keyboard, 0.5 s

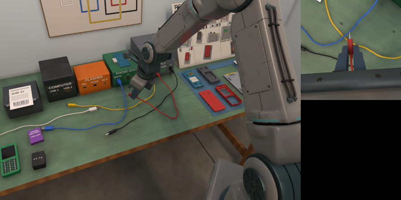R -27 640 712, -29 95 13, 44 1 90, 9. Base. Camera 718, 4 68 73, 100 -5 0

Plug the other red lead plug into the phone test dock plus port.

> d24 f2 w62 e20 x9
